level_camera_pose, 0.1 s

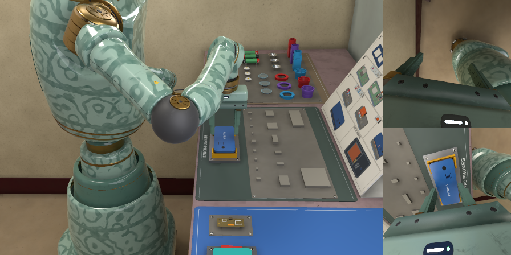R 66 577 955, -1 100 -1, -100 -1 5, 51. L -129 863 1463, -1 100 -1, -3 -1 -100, 110. Base. Camera 1433, -2 51 86, 100 4 0
R516644489499600499400499505051 L468716616499600499497499400110 B500500500

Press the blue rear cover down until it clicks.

R515637488499600499400499505091
